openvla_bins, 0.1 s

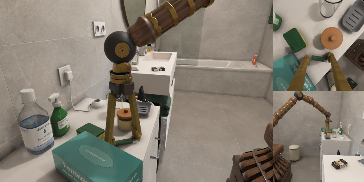R -47 171 617, 0 93 36, 84 -20 50, 89. Camera 367, 0 -93 -37

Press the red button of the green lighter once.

127 128 128 128 125 127 161
